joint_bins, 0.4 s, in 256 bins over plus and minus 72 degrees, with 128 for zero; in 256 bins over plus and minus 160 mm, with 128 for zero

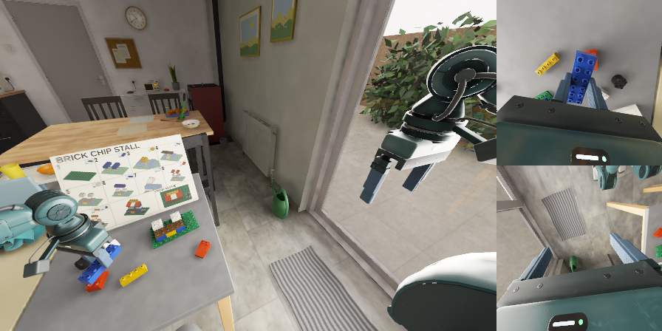R joints 30 111 -7 126 -61 99 -149, 274 -382 315, 0 0 -100, 0 100 0, 110. L joints 87 55 -101 98 87 -77 16, 468 288 73, -1 0 -100, 45 89 -1, 30. Torso joints 371. Base. Camera 115 -27 540, 80 -25 -54, -30 -95 0

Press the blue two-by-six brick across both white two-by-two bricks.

128 129 128 128 128 127 128 255 131 97 128 99 135 125 89 45 128 128 128 128
